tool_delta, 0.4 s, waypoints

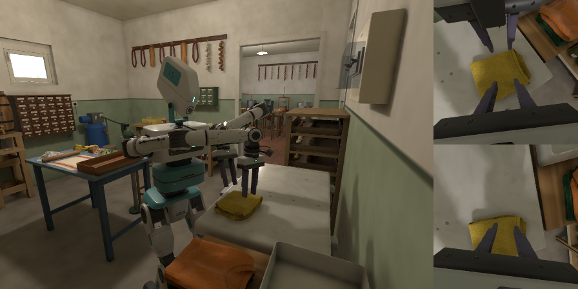R 139 434 859, -5 100 -8, -77 -9 -63, 46. L 63 431 952, 18 91 -38, -78 -10 -62, 46. Base. Camera 1388, 0 24 97, 100 1 0

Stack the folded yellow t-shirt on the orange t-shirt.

R500499500500500500500 L500499500500500500500 B500500609
